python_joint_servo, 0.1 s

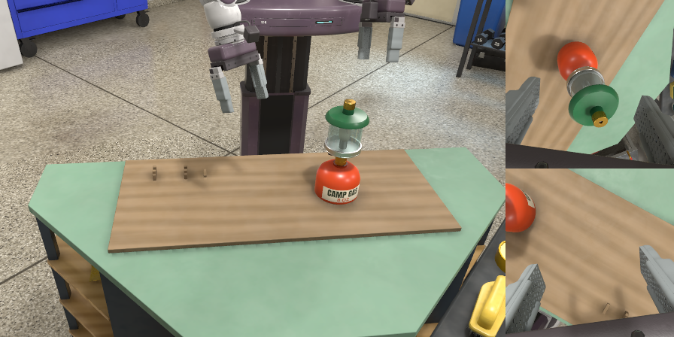R joints 7 19 34 98 -130 -20 -91, 485 -180 278, 29 23 -93, 62 -78 0, 94. L joints -9 -3 33 119 -1 14 -63, 394 137 338, 30 -4 -95, 92 29 27, 94. Torso joints 945. Base. Camera 1385 -281 711, -82 11 -56, 12 99 3
right.servo_j([0.119, 0.333, 0.593, 1.706, -2.276, -0.351, -1.590])
right.gripper.move(0.094)
left.servo_j([-0.159, -0.054, 0.583, 2.072, -0.024, 0.237, -1.103])
left.gripper.move(0.094)
torso.move(0.945)
base.move(0.000, 0.000, 0.000)

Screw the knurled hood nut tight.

right.servo_j([0.118, 0.334, 0.593, 1.705, -2.276, -0.349, -1.589])
left.servo_j([-0.144, -0.071, 0.587, 2.094, -0.006, 0.221, -1.134])
